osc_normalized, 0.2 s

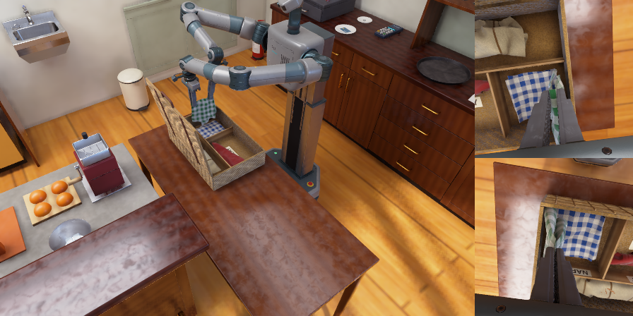R 473 -201 206, 21 0 -98, 0 100 -1, 3. L 584 -200 207, -2 0 -100, 1 -100 0, 11. Base. Camera 1289 1270 1403, -39 -58 -71, -82 57 -1

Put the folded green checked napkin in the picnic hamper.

[0.002, -0.007, -0.106, 0.000, 0.000, 0.000, 1.00, -0.004, -0.010, -0.106, 0.004, -0.009, 0.000, 0.92, 0.000, 0.000, 0.000]
